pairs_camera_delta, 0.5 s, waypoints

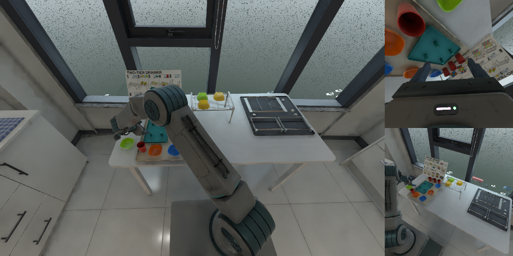R -307 -9 863, 5 2 100, -76 -65 6, 94. Base. Camera 791, 0 -66 -75

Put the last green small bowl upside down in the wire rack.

position x=-118 y=+75 z=-11 rotation rx=-6.0 ry=+1.6 rz=-32.1 | base forward=+0 left=+0 turn_left=+0.0
